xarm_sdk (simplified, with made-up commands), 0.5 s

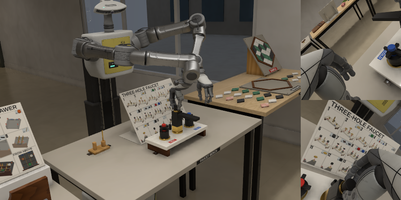R 660 -38 201, 0 -1 -100, -98 21 0, 20, tips 16 32 133, 26 67 135, 6 69 135, -11 44 65. L 640 214 172, 0 0 -100, -97 26 0, 46, tips 14 -20 134, 26 -82 136, 7 -82 135, -11 -44 71. Base. Camera 1693 -1121 717, -72 63 -30, 67 74 -6
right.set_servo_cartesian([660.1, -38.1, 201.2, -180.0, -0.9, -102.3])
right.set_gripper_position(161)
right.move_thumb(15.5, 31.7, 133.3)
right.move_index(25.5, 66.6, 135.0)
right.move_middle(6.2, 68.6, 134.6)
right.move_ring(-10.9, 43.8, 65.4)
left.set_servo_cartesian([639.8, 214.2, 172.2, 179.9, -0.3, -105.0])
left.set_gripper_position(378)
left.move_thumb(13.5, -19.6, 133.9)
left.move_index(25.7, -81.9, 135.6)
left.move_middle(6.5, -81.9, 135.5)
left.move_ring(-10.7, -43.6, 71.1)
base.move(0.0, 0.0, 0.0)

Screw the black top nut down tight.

right.set_servo_cartesian([661.0, -36.4, 202.1, -179.8, -0.4, -164.1])
right.set_gripper_position(31)
right.move_thumb(19.1, 68.9, 117.4)
right.move_index(22.7, 47.5, 127.0)
right.move_middle(5.5, 49.6, 125.7)
right.move_ring(-10.9, 45.9, 60.5)
left.set_servo_cartesian([639.7, 213.9, 172.1, 179.9, -0.4, -104.9])
left.set_gripper_position(382)
left.move_thumb(13.9, -19.1, 133.9)
left.move_index(25.7, -81.6, 135.5)
left.move_middle(6.5, -81.8, 135.5)
left.move_ring(-10.8, -43.6, 71.2)
base.move(0.0, 0.1, 0.0)
